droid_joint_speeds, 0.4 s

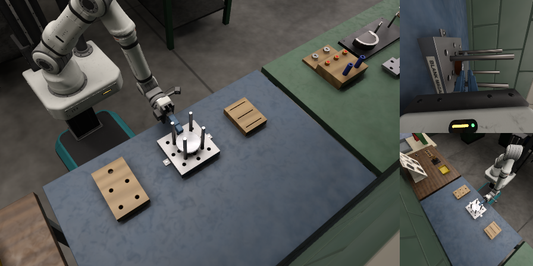R joints -34 37 132 41 -71 82, 595 194 68, 98 -9 -17, 17 -1 99, 6. Torso joints 455. Base. Camera 1067 -144 960, -39 37 -84, 65 76 2

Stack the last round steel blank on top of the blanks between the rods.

[-0.09, -0.28, 0.15, 0.15, 0.21, -0.10, 0.60, 0.001, 0.000, 0.000, 0.000]
